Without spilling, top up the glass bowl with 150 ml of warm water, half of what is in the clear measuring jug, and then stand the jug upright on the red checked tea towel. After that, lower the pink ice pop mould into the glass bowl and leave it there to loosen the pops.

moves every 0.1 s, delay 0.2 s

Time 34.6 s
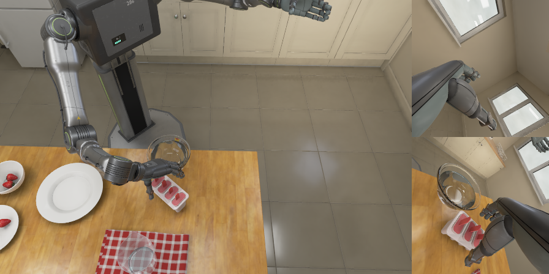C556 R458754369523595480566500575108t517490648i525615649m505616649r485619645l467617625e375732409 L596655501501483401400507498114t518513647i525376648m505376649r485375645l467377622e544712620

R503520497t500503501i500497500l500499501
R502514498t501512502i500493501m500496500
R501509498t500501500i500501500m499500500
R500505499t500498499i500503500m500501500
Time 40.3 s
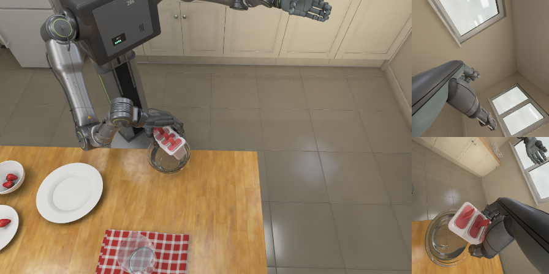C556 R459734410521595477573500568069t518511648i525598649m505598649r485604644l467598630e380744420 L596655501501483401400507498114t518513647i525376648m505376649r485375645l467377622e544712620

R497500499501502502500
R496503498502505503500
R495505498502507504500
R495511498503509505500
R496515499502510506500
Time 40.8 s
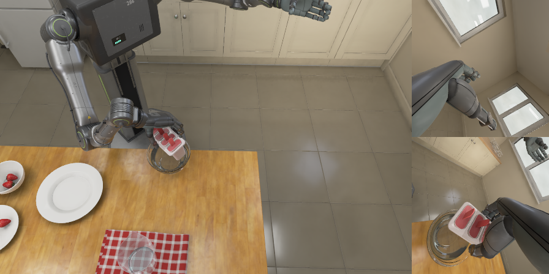C556 R458735409519596478575501566069t518511648i525598649m505598649r485604644l467598630e380744420 L596655501501483401400507498114t518513647i525376648m505376649r485375645l467377622e544712620

R497521500501509507500t498512500
R499525501500508506500
R500529501499505506500
R501530502498503505500
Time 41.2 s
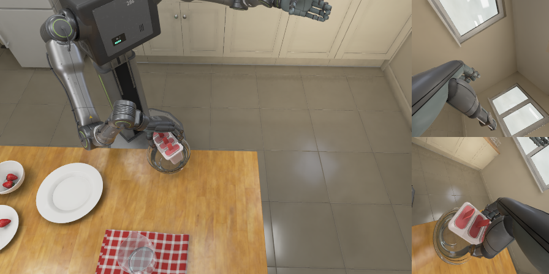C556 R457742409508597479582506557069t518511648i525598649m505598649r485604644l467598630e382748425 L596655501501483401400507498114t518513647i525376648m505376649r485375645l467377622e544712620

R501529502497502504500
R501526502497501503500
R500521502498501503500
R500516502498500502500t501512499i499494500
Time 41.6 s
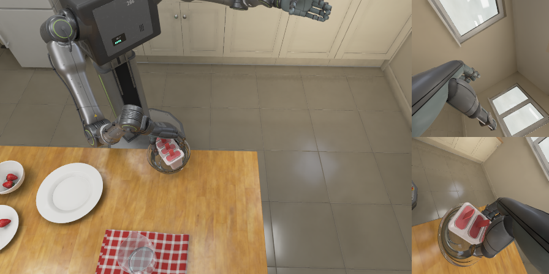C556 R457752409501597477584512553069t517511648i525598649m505598649r485604644l467598630e384754432 L596655501501483401400507498114t518513647i525376648m505376649r485375645l467377622e544712620

R500512502
R499509501499500501500
R499506500
R499503500
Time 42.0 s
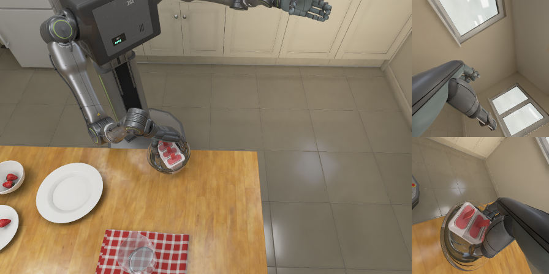C556 R458758410499597475584515553069t518511648i525599649m505598649r485604644l467598630e385756436 L596655501501483401400507498114t518513647i525376648m505376649r485375645l467377622e544712620

hold
hold
R499501500t499509500i500495500
Rt500503500i500498500r500499500
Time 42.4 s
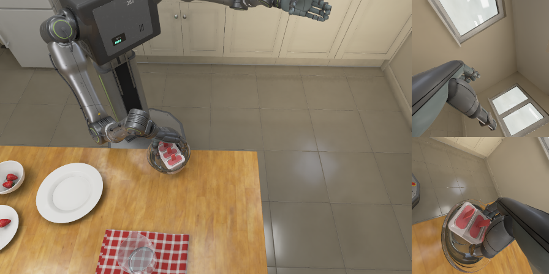C556 R458759410498597474584515553069t518511648i525599649m505598649r485604644l467598630e385757437 L596655501501483401400507498114t518513647i525376648m505376649r485375645l467377622e544712620

Rt500499500i500501500r500501500
Rm500501500l500501500
Ri500501500m500502500r500502500l500502500
Rt500499500i500501500r500502500l500502500
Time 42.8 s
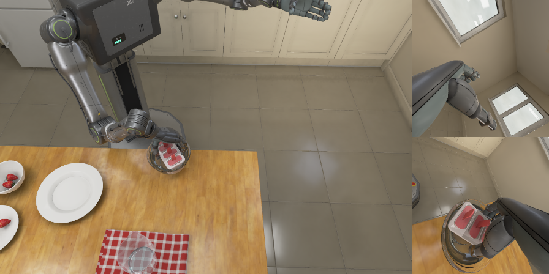C556 R458760410498597474584515553071t518509648i525600649m505598649r485604644l467598630e385757437 L596655501501483401400507498114t518513647i525376648m505376649r485375645l467377622e544712620

Rt500497500i500503500m500504500r500504500
Rt500494500i500507500m500508500r500506500l500511498
Rt500491500i500509500m500510500r500508500l500514497
Rt500492500i500509500m500510500r500508500l500511497
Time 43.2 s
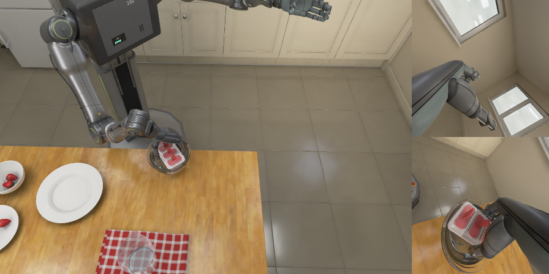C556 R458760410498597474584515553077t518507648i525602649m505601649r485608645l467600630e385757437 L596655501501483401400507498114t518513647i525376648m505376649r485375645l467377622e544712620

Rr500504500
Rt500499500r500501500
Rr500498500
hold
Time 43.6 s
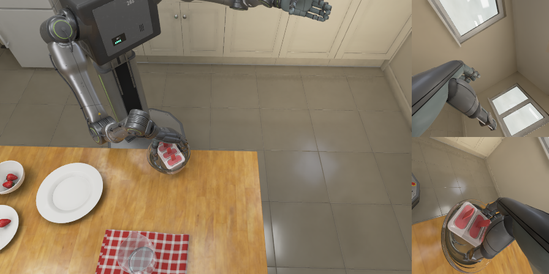C556 R458760410498597474584515553096t518498648i525612649m505612649r485616645l467613627e385757437 L596655501501483401400507498114t518513647i525376648m505376649r485375645l467377622e544712620

Rr500498500
hold
R498498500
R498494501
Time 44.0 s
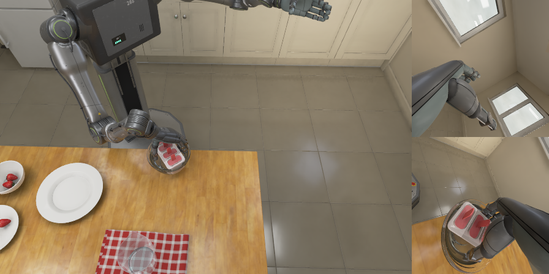C556 R458760410498597474584515553096t518499648i525612649m505613649r485614645l467613627e385757437 L596655501501483401400507498114t518513647i525376648m505376649r485375645l467377622e544712620

R498489503501500499500
R499482505502500497500
R499475506502500496500
R498466507502500494500
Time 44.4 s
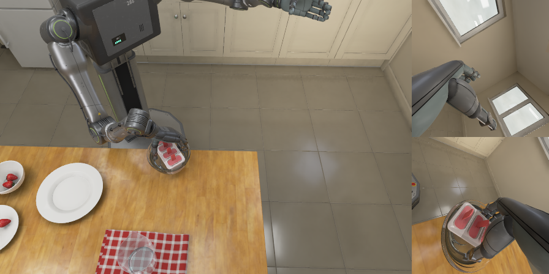C556 R458758410499597475583515553096t518499648i525612649m505613649r485614645l467613627e385756437 L596655501501483401400507498114t518513647i525376648m505376649r485375645l467377622e544712620

R498458507502500493500
R498452507502500492500
R499450507502501492500
R499454507501501493500
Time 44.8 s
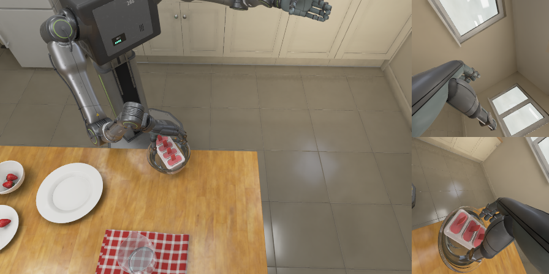C556 R458748412504597477584509553096t518499648i525612649m505613649r485614645l467613627e385753432 L596655501501483401400507498114t518513647i525376648m505376649r485375645l467377622e544712620

R499459505501501493500
R499469504
R499477502500500496500
R499487502
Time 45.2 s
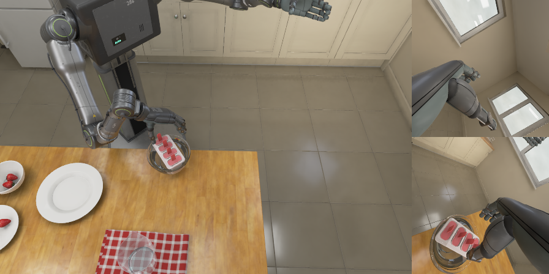C556 R459731415514597478585500552096t518499648i525612649m505613649r485614645l467613627e385744422 L596655501501483401400507498114t518513647i525376648m505376649r485375645l467377622e544712620

hold
hold
R498499500
hold
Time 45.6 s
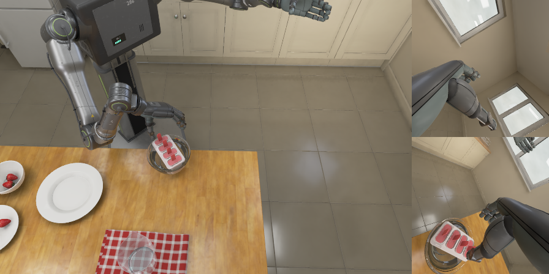C556 R459727415516596478585498552096t518499648i525612649m505613649r485614645l467613627e385743421 L596655501501483401400507498114t518513647i525376648m505376649r485375645l467377622e544712620

hold
hold
hold
hold
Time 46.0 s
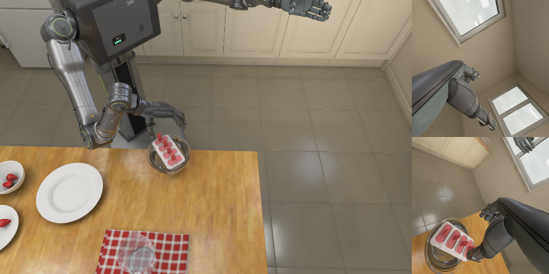C556 R459727415516596478585498552096t518499648i525612649m505613649r485614645l467613627e385743421 L596655501501483401400507498114t518513647i525376648m505376649r485375645l467377622e544712620

hold
hold
hold
hold
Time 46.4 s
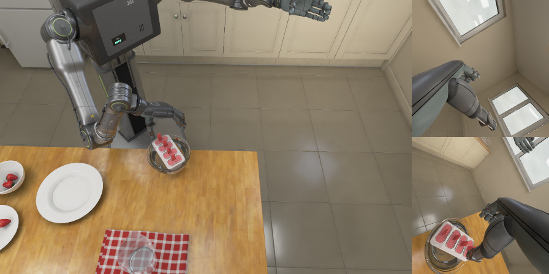C556 R459727415516596478585498552096t518499648i525612649m505613649r485614645l467613627e385743421 L596655501501483401400507498114t518513647i525376648m505376649r485375645l467377622e544712620

hold
hold
hold
hold
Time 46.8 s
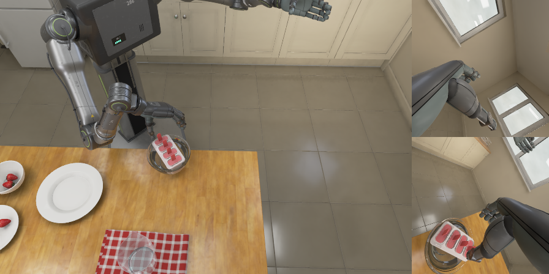C556 R459727415516596478585498552096t518499648i525612649m505613649r485614645l467613627e385743421 L596655501501483401400507498114t518513647i525376648m505376649r485375645l467377622e544712620

hold
hold
hold
hold
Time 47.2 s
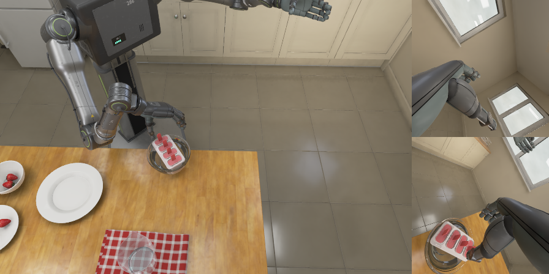C556 R459727415516596478585498552096t518499648i525612649m505613649r485614645l467613627e385743421 L596655501501483401400507498114t518513647i525376648m505376649r485375645l467377622e544712620

done
